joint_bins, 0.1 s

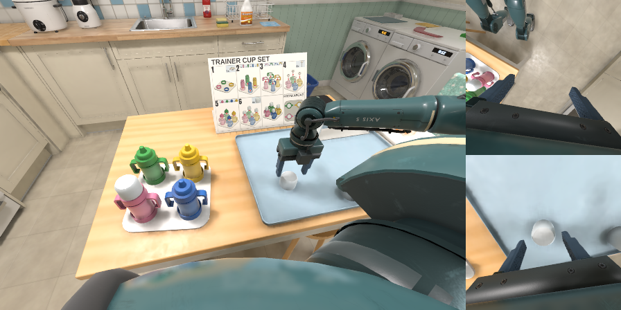R joints 66 89 -85 120 -99 75 58, 326 -400 70, -1 1 -100, -43 -90 -1, 72. L joints 21 110 14 123 -53 108 -142, 262 361 372, 0 0 -100, 0 100 0, 110. Torso joints 343. Base. Head -32 45. Camera 98 -43 524, 60 -37 -71, -53 -85 0

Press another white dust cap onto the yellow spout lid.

125 126 126 126 125 123 129 167 128 128 128 128 128 128 128 255 128 128 128 128 128 128
